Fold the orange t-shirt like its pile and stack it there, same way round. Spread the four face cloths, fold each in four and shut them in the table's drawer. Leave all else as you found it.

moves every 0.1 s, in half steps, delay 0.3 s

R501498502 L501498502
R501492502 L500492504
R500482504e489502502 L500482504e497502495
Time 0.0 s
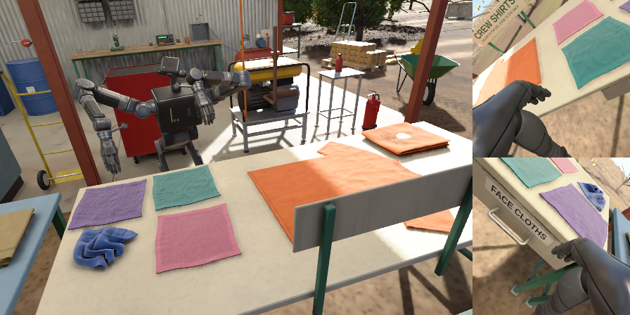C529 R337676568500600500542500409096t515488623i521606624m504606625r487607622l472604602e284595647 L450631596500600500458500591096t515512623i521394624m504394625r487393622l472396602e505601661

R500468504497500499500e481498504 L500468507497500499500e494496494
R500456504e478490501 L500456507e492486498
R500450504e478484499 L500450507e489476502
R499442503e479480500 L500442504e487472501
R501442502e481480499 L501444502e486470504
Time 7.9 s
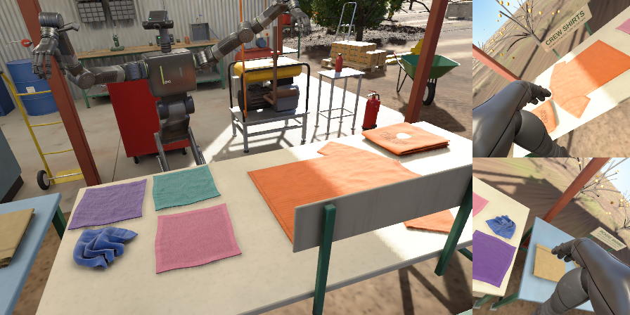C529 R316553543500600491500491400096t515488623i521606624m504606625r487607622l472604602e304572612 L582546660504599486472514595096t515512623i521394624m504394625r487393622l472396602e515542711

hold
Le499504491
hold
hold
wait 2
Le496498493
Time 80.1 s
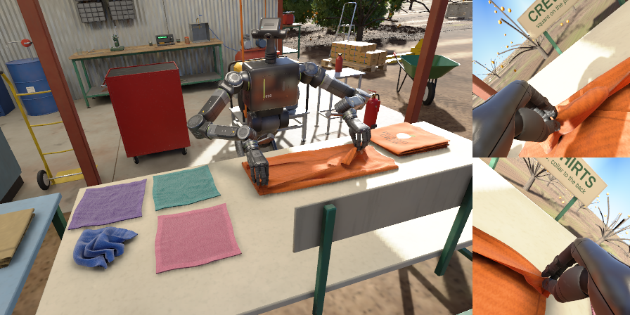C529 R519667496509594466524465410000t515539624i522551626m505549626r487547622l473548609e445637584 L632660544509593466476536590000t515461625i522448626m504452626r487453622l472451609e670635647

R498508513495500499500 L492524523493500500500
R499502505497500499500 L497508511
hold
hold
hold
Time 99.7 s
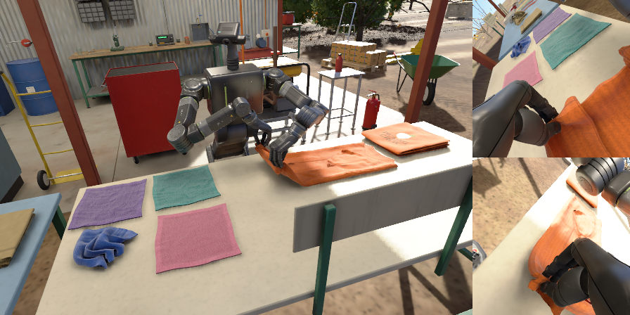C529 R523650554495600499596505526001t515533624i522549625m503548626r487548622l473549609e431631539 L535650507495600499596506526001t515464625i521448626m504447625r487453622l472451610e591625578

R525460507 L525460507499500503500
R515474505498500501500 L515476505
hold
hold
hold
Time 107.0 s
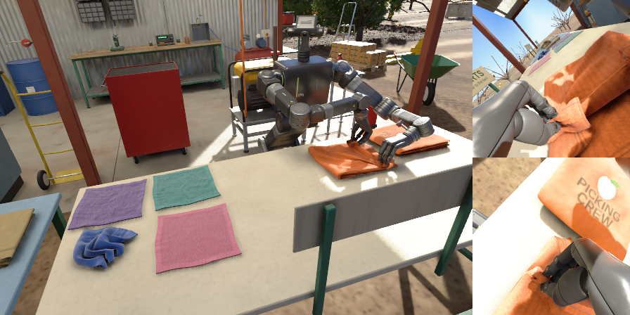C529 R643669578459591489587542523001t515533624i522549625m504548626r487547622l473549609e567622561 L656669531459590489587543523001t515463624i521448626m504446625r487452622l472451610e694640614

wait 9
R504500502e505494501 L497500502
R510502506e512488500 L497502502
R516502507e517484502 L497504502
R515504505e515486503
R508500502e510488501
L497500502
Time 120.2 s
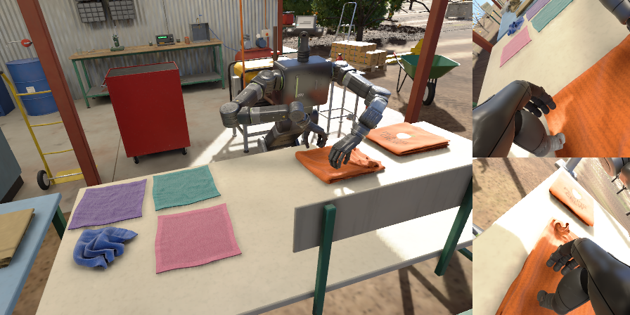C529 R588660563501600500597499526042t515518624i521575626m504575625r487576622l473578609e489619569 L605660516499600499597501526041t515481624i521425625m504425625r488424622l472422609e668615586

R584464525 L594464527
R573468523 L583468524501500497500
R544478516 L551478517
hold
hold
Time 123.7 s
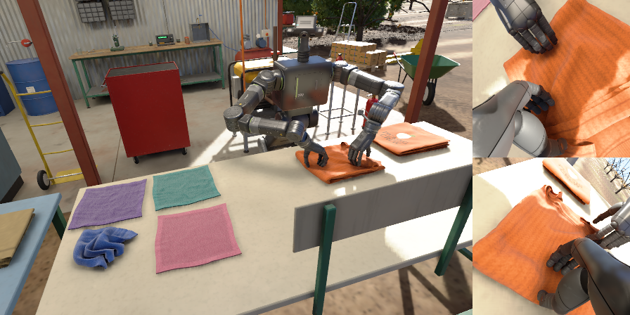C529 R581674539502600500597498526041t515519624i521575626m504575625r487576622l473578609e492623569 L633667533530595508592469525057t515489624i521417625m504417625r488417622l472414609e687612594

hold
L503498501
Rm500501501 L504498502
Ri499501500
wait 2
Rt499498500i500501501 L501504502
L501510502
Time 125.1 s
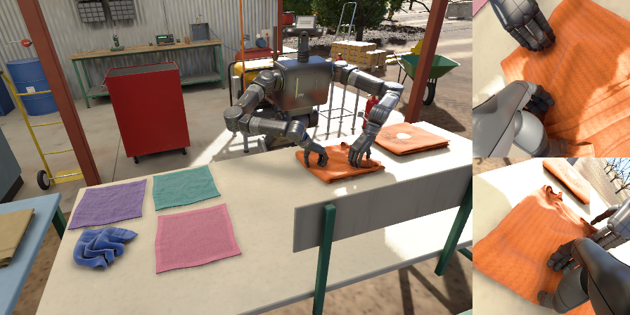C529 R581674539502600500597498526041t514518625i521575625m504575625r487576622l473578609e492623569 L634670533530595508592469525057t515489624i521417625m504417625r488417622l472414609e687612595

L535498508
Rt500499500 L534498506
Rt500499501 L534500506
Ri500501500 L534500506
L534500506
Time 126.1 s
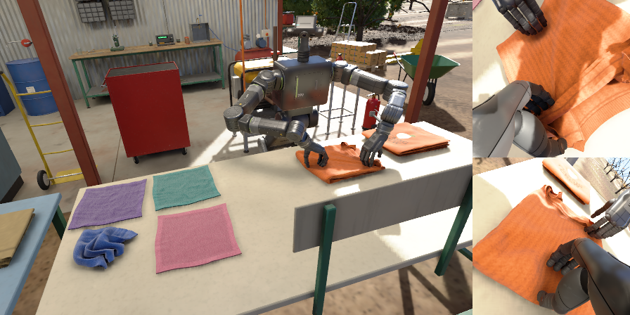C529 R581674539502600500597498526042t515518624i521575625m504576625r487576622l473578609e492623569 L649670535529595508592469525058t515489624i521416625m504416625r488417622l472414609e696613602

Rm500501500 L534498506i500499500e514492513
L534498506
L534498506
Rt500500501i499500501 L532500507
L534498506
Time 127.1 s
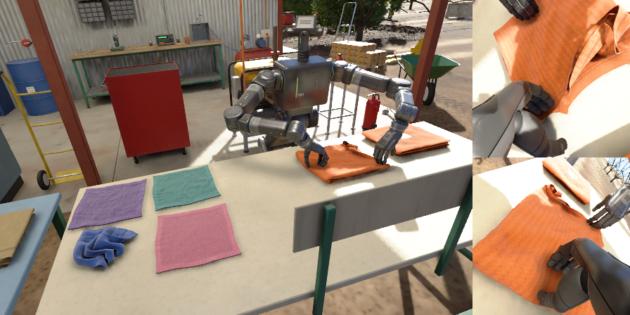C529 R581674539502600500597498526041t515519625i520575626m504575625r487576622l473578609e492623569 L666671538530595508592469525057t515489624i521417625m503417625r488417622l472414609e703612608

Ri501501499 L505454516
Rm500501500 L505454516
L505454516
L505456516e512476509
Rt500499499i500501500 L502470511
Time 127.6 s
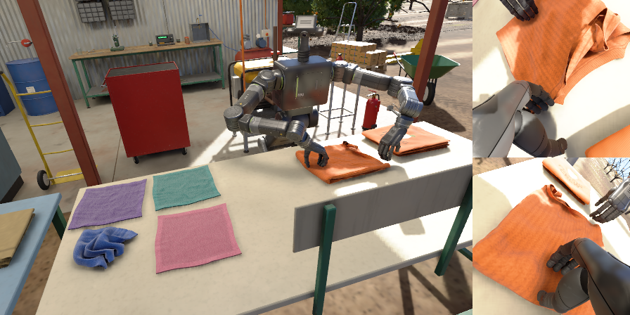C529 R582674539502600500597498526041t515519625i521575625m504575626r487576622l473578609e492623569 L670664540529595508592469525057t515489624i521417625m504417625r488417622l472414609e706609611

hold
hold
Rm500502500
hold
hold
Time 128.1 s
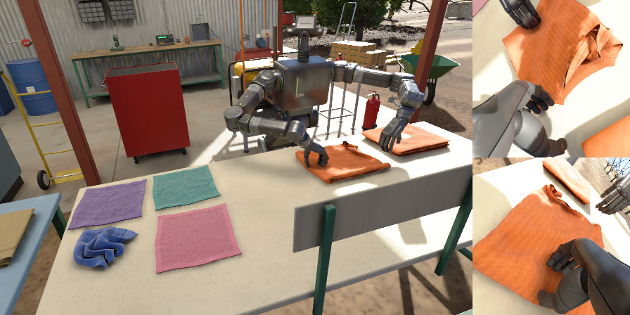C529 R582674539502600500597498526042t515519624i521575625m504575625r487576622l473578609e492623569 L670658542530595508592469525057t515489624i521417625m504417625r488417622l472414609e708606612

Rt500499501i500501501
Rt500503500i500499500m500499500r500495500l500496500
Rt501509499i500496500m500498500l500495500
Rt501513498i500493499m500496500r500495500l500495500
Rt501508499i500495500r500497500l500496500
Rt500502500m500497500r500497500l500496500
Rm500498500r500496500l500496500
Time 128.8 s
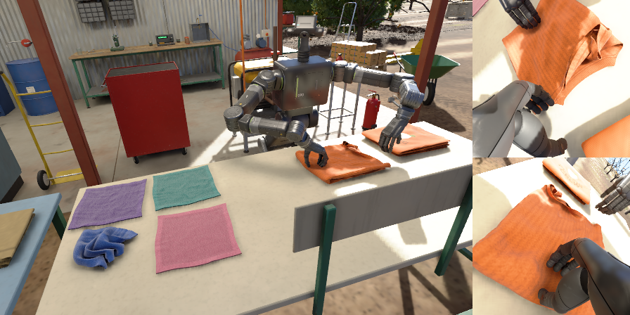C529 R582674539502600500597498526032t516526623i521572625m504574625r487571622l472573609e492623569 L670658542530595508592469525057t515489624i521417625m504417625r488417622l472414609e708606612

Rm500498500r500496500l500497500
Rm500498500l500498500
Rt499498501
Rl500499500
Rr500499500
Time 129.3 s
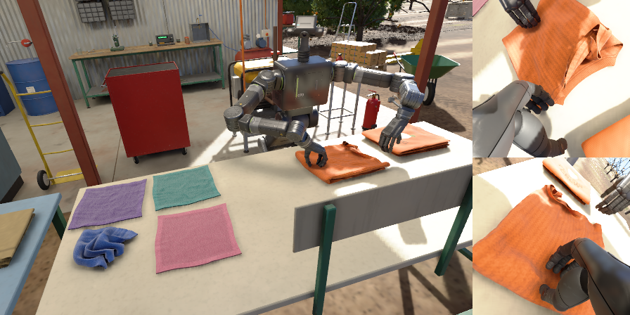C529 R582674539502600500597498526028t515527624i521570625m504570625r487566622l472568610e492623569 L670658542530595508592469525057t515489624i521417625m504417625r488417622l472414609e708606612

Rl500499500
Rm500499500l500499500
Rt500499500r500499500
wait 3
L470500520
L443500537
L427500549
L427498549
L426500547
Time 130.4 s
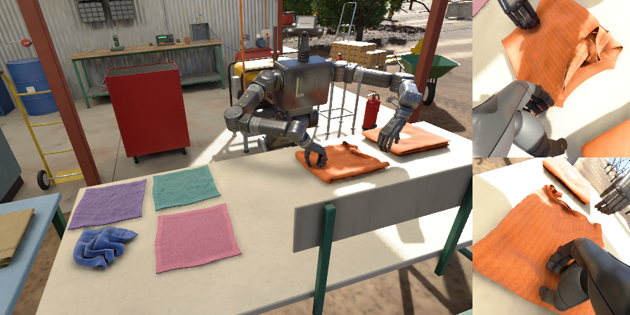C529 R582674539502600500597498526029t515526624i521570625m504570625r487564622l472567610e492623569 L667658544530595508592469525057t515489624i521417625m504417625r488417622l472414609e708606613

L426500547
L426500547e492498491
L427500549e490496487
L427500549
L429500548
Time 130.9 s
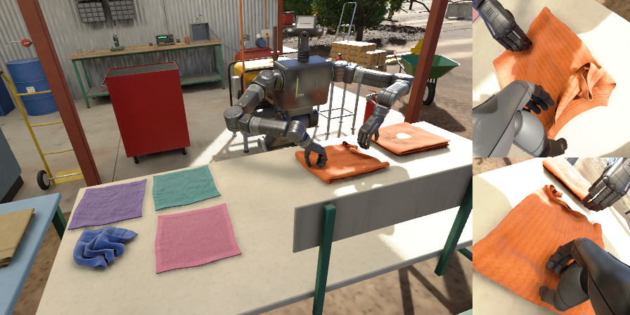C529 R581674539502600500597498526029t515526624i521570625m504570625r487564622l472567610e492623569 L649658556530595508592469525057t515489624i521417625m504417625r488417622l472414609e708608613

L428500546
L431504544
L448516530
L467528515
R501502502 L480538505
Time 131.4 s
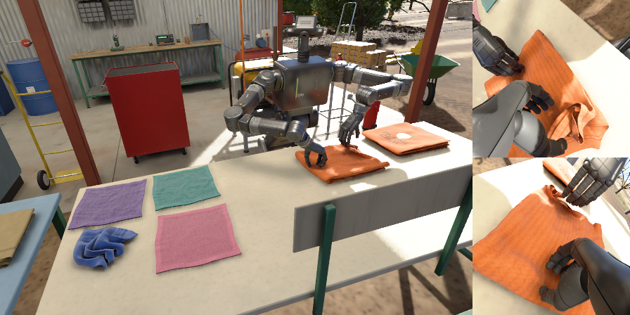C529 R581674539502600500597498526029t515526624i521570625m504570625r487564622l472567610e492623569 L631659567530595508592469525057t515489624i521417625m504417625r488417622l472414609e705608609

L483538503
L489530504
L496520505
L503514505
L506514506
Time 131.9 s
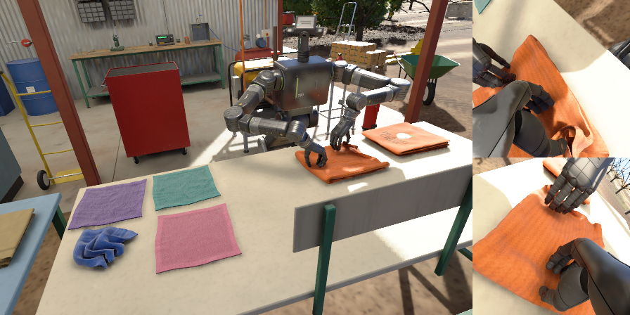C529 R582675539502600500597498526029t515525624i521569625m504570625r487564622l472567610e492624569 L623667570530595508592469525057t515489624i521417625m504417625r488417622l472414609e700612605

L514508508
L523504512
L531500514
L531500514e526488524
L531498514e523490524
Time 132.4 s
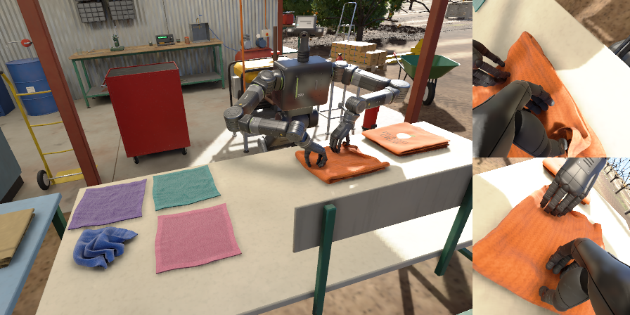C529 R582675539502600500597498526029t515525624i521569625m504570625r487564622l472567610e492624569 L624670571530595508592469525057t515489624i521417625m504417625r488417622l472414609e701614606

L531498514i501501500
L531500514
L531498514
L531498514
L531498514
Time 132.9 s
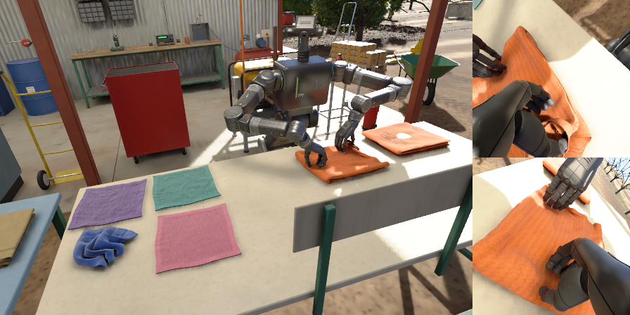C529 R582675539502600500597498526029t515525624i521569625m504570625r487564622l472567610e492624569 L633671574530595508592469525057t515489624i521417625m504417625r488417622l472414609e707613614

L531500514
L531500514i499500500
L531500514
L531498514
L531498514
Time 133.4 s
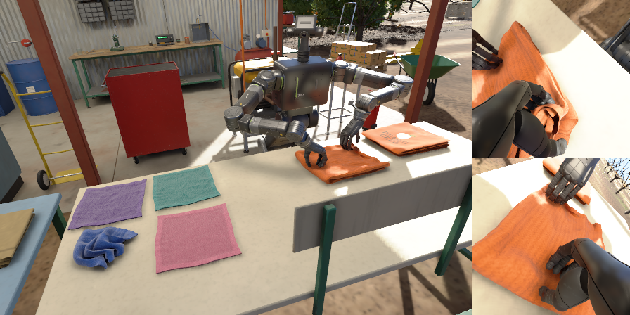C529 R582675539502600500597498526029t515525624i521569625m504570625r487564622l472567610e492624569 L640671578529595508592469525057t515489624i521417625m504417625r488417622l472414609e712612621

L531498514
L529500514
L529500514
L530498515i501501501
L531498514
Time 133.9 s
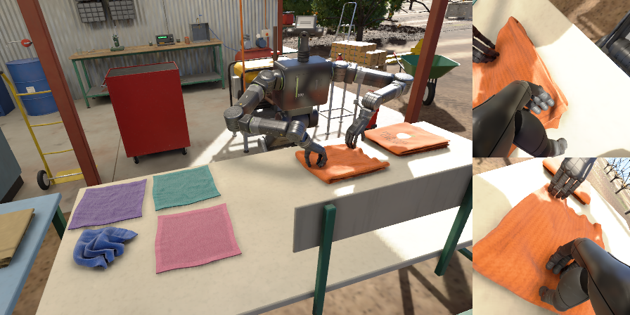C529 R582675539502600500597498526029t515525624i521569625m504569625r487564622l472567610e492624569 L648671581529595508592469525057t515489624i521417625m504417625r488417622l472414609e717612628

L530500513
L529498511i500500499
L524482498499500503500
L519464480497500506500
L516454468496500509500e504478502
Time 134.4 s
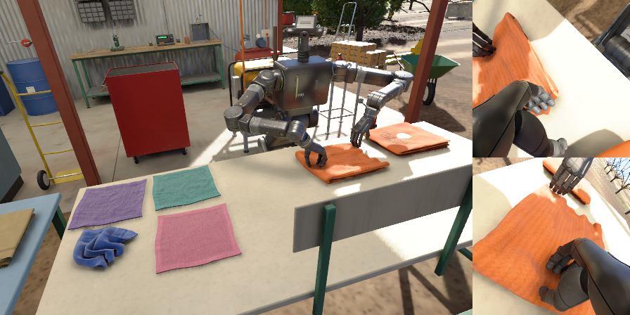C529 R582675539502600500597498526029t515525624i521569625m504569625r487564622l472567610e492624569 L655671584530595508592469525057t515489624i521418626m504417625r488417622l472414609e720611636

L516454468497500511500
L518456467499500510500
L516456468498500508500
L516456468498500508500
L514458471496500509500
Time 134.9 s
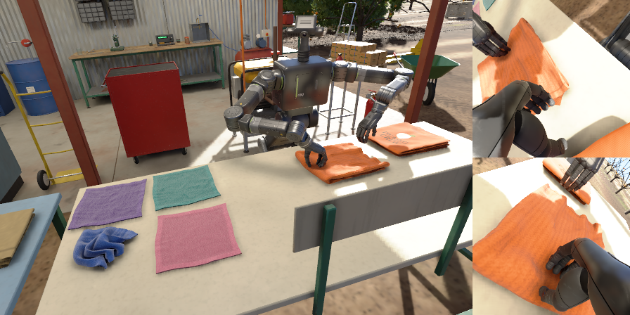C529 R582675539502600500597498526029t515525624i521569625m504569625r487564622l472567610e492623569 L659662578523597506594476525057t515489624i521417625m504417625r488417622l472414609e721607637

L510470481
hold
hold
hold
L474510487499500505500t500494500i500505500m500505500r500505500l500505500
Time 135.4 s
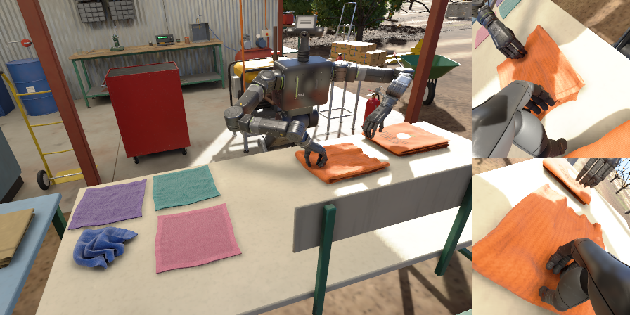C529 R582675539502600500597498526029t515525624i521569625m504569625r487564622l472567610e492623569 L663654571517598504595483526057t515489624i521417625m504417625r488417622l472414609e721605636

L450522473497500511500
L436530465496500514500i500505500m500505500r500505500l500504500
L435530464496500514500t500501500i500501500m500501500r500504500l500504500
L438530464496500514500t501490499i500505500m500503499e475522457
L436530465496500514500t500499500i500501500m500502500l500501500e473522458
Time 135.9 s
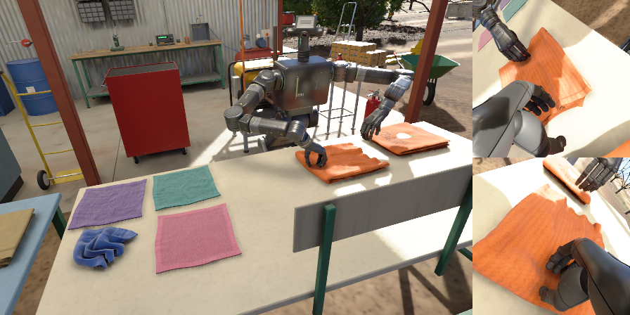C529 R582675539502600500597498526029t515525624i521569625m504569625r487564622l472567610e492623569 L655658567511599503596488526047t515484624i521422625m504422625r488421622l472419609e718608631

L436528465496500514500t500491499i500504500m500503499l500501500e472524459
L440528468495500512500t501479495i499512498m500508499
L460526479496500509500t500496500i500502500m500501500
R498500501 L483520491498500504500t500508502i500497501
L500518500
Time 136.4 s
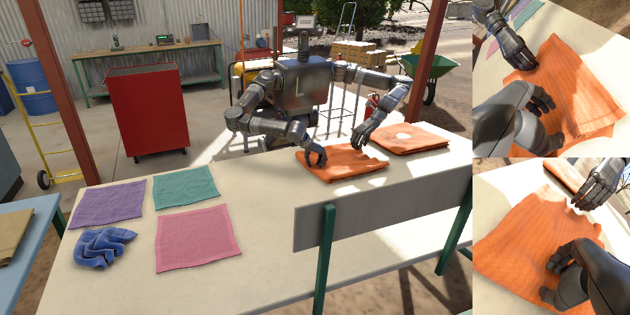C529 R582675539502600500597498526029t515525624i521569625m504569625r487564622l472567610e492623569 L640665558501600501597499526038t515478624i521426625m504425625r488424622l472422609e713613622

L501516502
L499518503t500503500i500499500
L499518503
L499518503
L501516502
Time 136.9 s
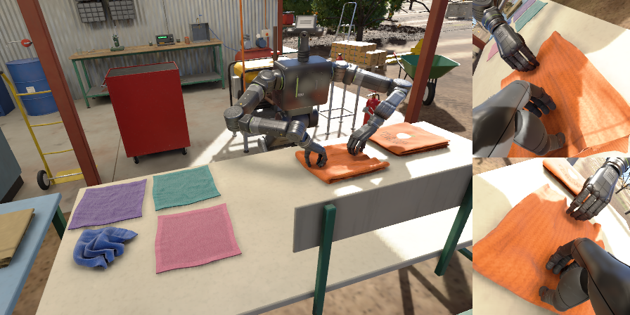C529 R582675539502600500597498526029t515525624i521569625m504569625r487564622l472567610e492623569 L637670556498600500597502526041t515481625i521425626m504425625r488424622l472422609e710617619

hold
hold
L498498501
hold
hold
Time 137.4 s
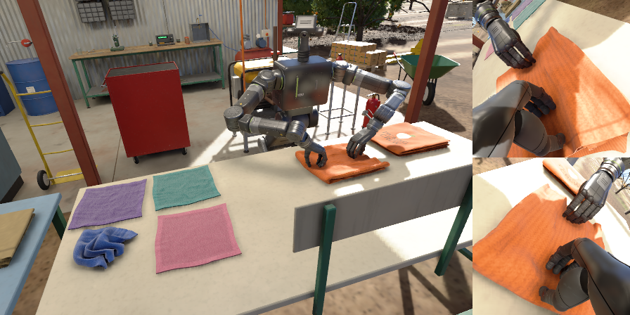C529 R582675539502600500597498526029t515525624i521569625m504569625r487564622l472567610e492623569 L637674556498600500597502526041t515482625i521425626m504425625r488424622l472422609e710619620

R493500520 L495498519
R490500538 L490498538
R486500552 L487498554
R487500554 L487498554
R487502554 L488498551e515492522
R486502552 L489500548
R487500554 L490498550
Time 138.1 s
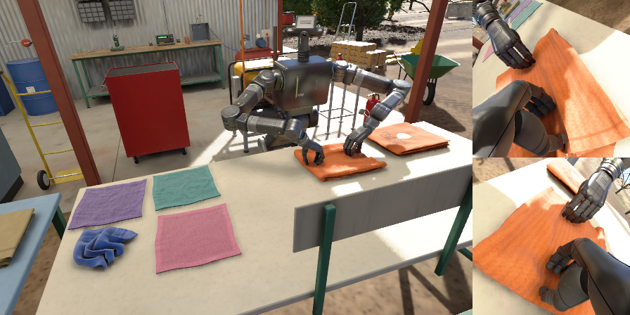C529 R580674545502600500597498526029t515525624i521569625m504569625r487564622l472567610e489623571 L635674563499600499597502526041t515482625i521425626m504425625r488424622l472422609e712619623

R487500554 L488500551
R487500554 L486498552
R487502554 L486498552
R487502554 L488498551
R487500554 L489498548
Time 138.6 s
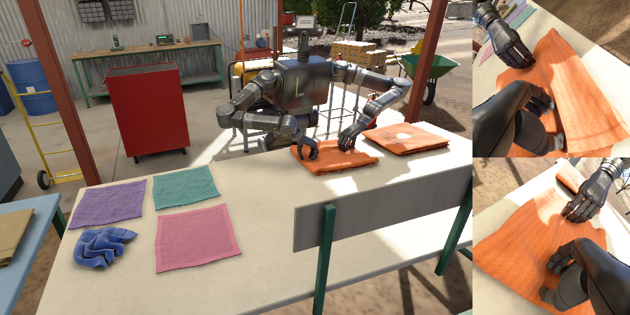C529 R576674557502600500597498526029t515525624i521569625m504569625r487564622l472567610e482622576 L632674575499600499597502526041t515482625i521425626m504425625r488424622l472422609e715618628

R487500554e478486517 L487498549
R487502554 L488498551
R486500552 L488500551e508496518
R487498549 L488496546
R491484533 L492482530
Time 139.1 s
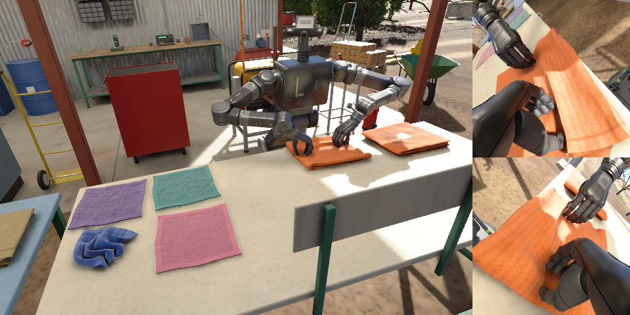C529 R573675571502600500597498526029t515525624i521569625m504569625r487564622l472567610e475619582 L628674588498600499597502526041t515482625i521425626m504425625r488424622l472422609e718619634

R497468515 L496468514
R501456502 L501458502
R503454501 L502456499
R500454500t500494500i500505500m500506500r500511500l500511500 L500456500
R500456500t500493500i500506500 L500458500
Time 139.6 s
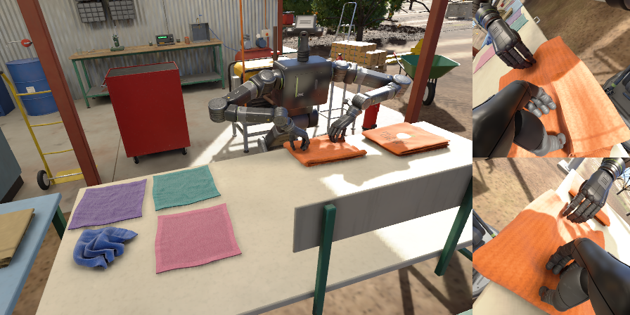C529 R571671578502600500597498526029t515525624i521569625m504569625r487564622l472567610e472617585 L626670595499600499597502526041t515482625i521425626m504425625r488424622l472422609e719617637

R500470500r500510500 L500472500
hold
R501498502
hold
hold
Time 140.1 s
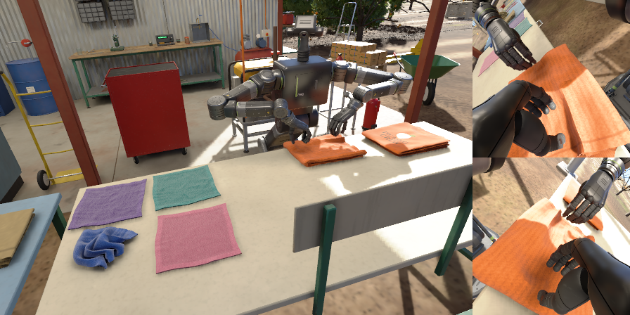C529 R571662577502600500597498526041t515519624i521575625m504575625r487575622l472577610e472614584 L627661595499600499597502526041t515482625i521425626m504425625r488424622l472422609e719613636

hold
hold
R502498499
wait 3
L499508514
L497518527
L495524535
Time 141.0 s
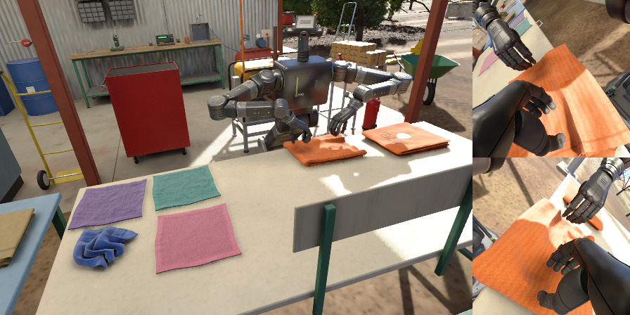C529 R571662577502600500597498526042t515518624i521575625m504575625r487576622l472577610e472614584 L627661595499600500597502526041t515482625i521425626m504425625r488424622l472422609e719613636

L497524534
L497524534
L497524532
L496522521
L499520510
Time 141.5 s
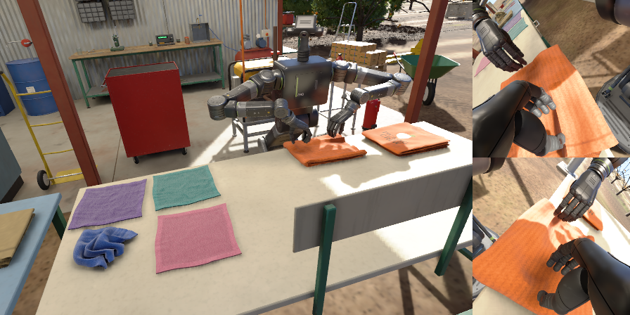C529 R571662577502600500597498526042t515518624i521575625m504575625r487576622l472577610e472614584 L626666601499600499597502526041t515482625i521425626m504425625r488424622l472422609e720615639

L498518501
L500518500
L500518500
L501516502
L500510507
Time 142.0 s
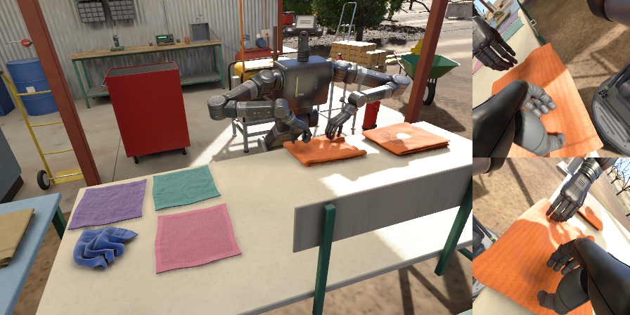C529 R571662577502600500597498526042t515518624i521575625m504575625r487576622l472577610e472614584 L625672605498600500597502526041t515482625i521425626m504425625r488424622l472422609e720618641

L498504513
L496502516
L497502518m499499501
L497502515
L499502510
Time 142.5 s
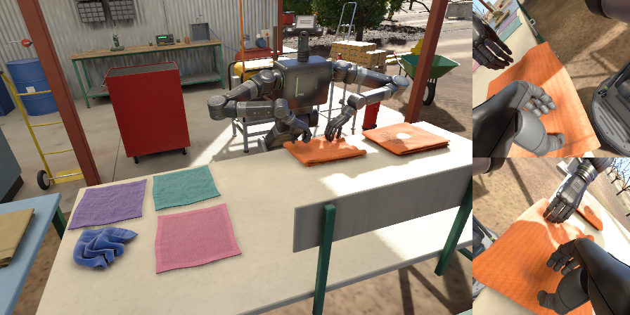C529 R571662577502600500597498526042t515518624i521575625m504575625r487576622l472577610e472614584 L625674606498600499597502526041t515482625i521425626m504426625r488424622l472422609e720620642

hold
hold
Lm500498501
hold
Lm501498500
hold
L501502502
hold
hold
Lm500498501
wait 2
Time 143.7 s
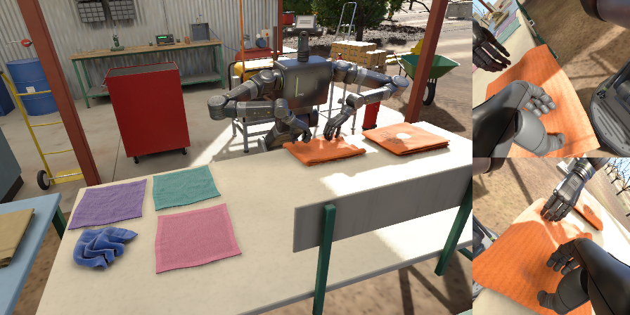C529 R571662577502600500597498526042t515518624i521575625m504575625r487576622l472577610e472614584 L624674608498600499597502526042t515482624i521425626m504425625r488424622l472422609e720620643

L501502502i500500499 B498500500
Lt500500499 B492499500
B482499500
B471498500
Lt501501500i500499500 B461498499
Lt501495500i500501500m500501500r500505500l500505500 B452497499
Lt501490499i500504500m500504499 B446497499
Lt501485498i500507500m500506499 B439497499
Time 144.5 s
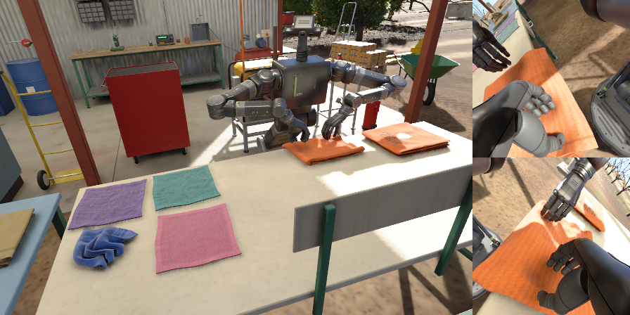C529 R569662583502600501597498526042t515518624i521575625m504575625r487576622l472577610e470614590 L622675614498600500597502526041t515481624i521425625m504425625r488424622l472422609e718620649

Lt499504501i500499501m500499500r500497500l500496500 B437497499
B434496499
B435496499
Lm500499500 B437497499
B440497499
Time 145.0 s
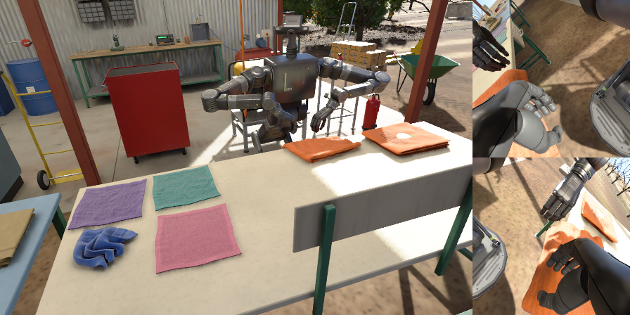C529 R558662615502600500597498525042t515518624i521575625m504575625r487576622l472577610e458614625 L611675646498600500597502525032t515474623i521428625m504427625r488427622l472425609e706620683

B446497499
B453497499
B462498499
B472498499
B483499500
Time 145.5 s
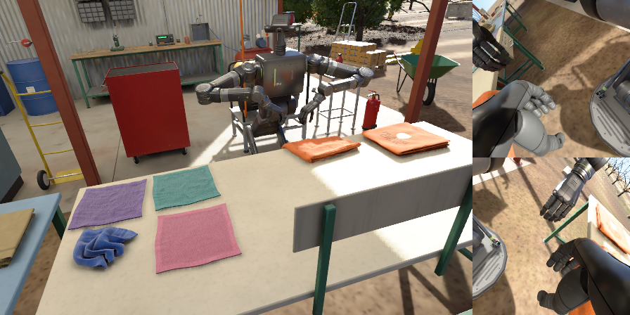C529 R548661645502600500597498525042t515518624i521575625m504575625r487576622l472577610e448614654 L601675676499600499597502525041t515481624i521425626m504425625r488425622l472422609e697620711

B493500500
hold
hold
hold
hold
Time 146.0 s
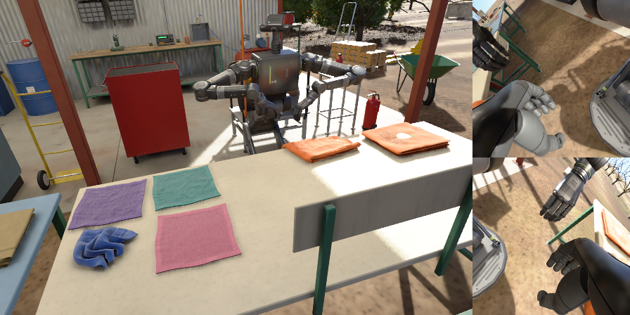C529 R544662655502600500597498525042t515518624i521575625m504575625r487576622l472577610e446614662 L598675686499600499597501525041t515481624i521425626m504425625r488425622l472422609e694620719

hold
hold
hold
hold
R503504494500512496500t500495500i500505500m500505500r500505500l500505500 L512500484499492503500t500505500i500495500m500495500r500494500l500495500
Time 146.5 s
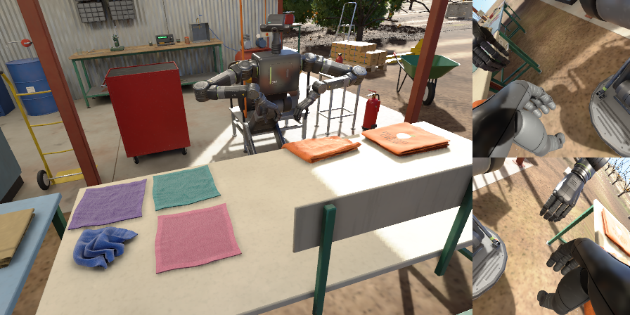C529 R545662655502600500597498525042t515518624i521575625m504575625r487576622l472577610e446614663 L598675686499600499597502525041t515481624i521425626m504425625r488425622l472422609e694620719

R505508488499524491500 L521500469497486506500t500506500
R505512485500530488500 L526500462496480509500
R504512484500530488500 L526500462496480509500
R504512484500530488500 L527502459498480508500
R504510484500532488500 L527502459498480508500
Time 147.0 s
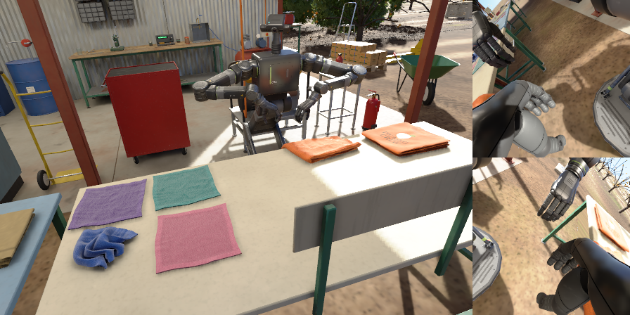C529 R545663653506600500599495515050t515515624i521579625m504579625r487580622l472582610e445614664 L600675682496600498595504531050t514485624i521421626m504420625r488420622l472418609e695619721

R505512485500532488500 L527500459496480509500
R505512485500532488500 L525500463495480507500
R503510485497528488500 L524500470492476509500
R501508486495526487500 L520498479488470511500
R499506487494526485500 L521498484486466512500
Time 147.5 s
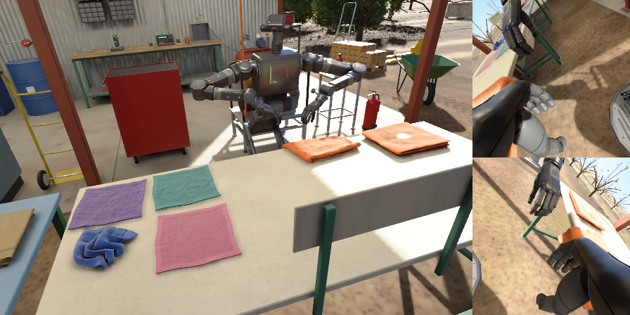C529 R547666649516599497598484486051t515514624i521580625m504580625r487581622l472582610e441614670 L607675671489599494587513548052t514487624i521420626m504420625r488419622l472418609e697617728

R500506488493526483500 L519498485486466512500
R500506488491524484500 L519498485484468512500
R500506488491524484500 L519498485484468512500
R500506488491524484500 L519498485486468512500
R501506486493526483500 L518498483486466512500
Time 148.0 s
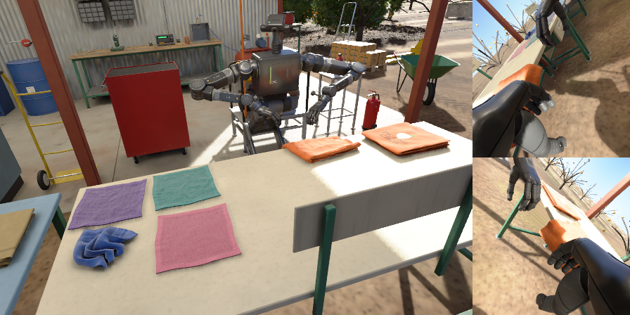C529 R548668646526596489590472467051t515514624i521580625m504580625r487581622l472582610e438614674 L612675666483597481571526566052t514487624i521420626m504420625r488419622l472418609e697617736

R501506486494526485500 L518498483485466513500
R501506486492526486500 L516498484484466512500
R501506486491526484500 L518498483485466511500
R502508487491526484500 L515498482485466511500e483540526
R505508485488526486500 L510500481483468507500
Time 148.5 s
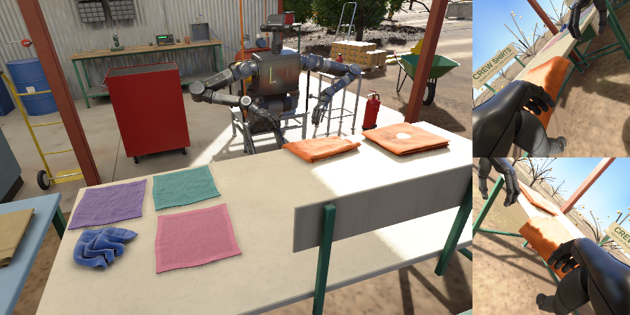C529 R548670642535590475576457451051t515514624i521580625m504580625r487581622l472582610e437621681 L616675661481590462545543579052t514487624i521420626m504420625r488419622l472418609e695624748

R510508485485528490500e519566526 L501502481481470504500
R513508486483530491500e528576528 L495504480480470502500
R513510486483530491500e533578534 L493504481480470502500
R513510486484530488500e539582540 L493504481481470499500
R514510485482528489500 L493502481481470499500
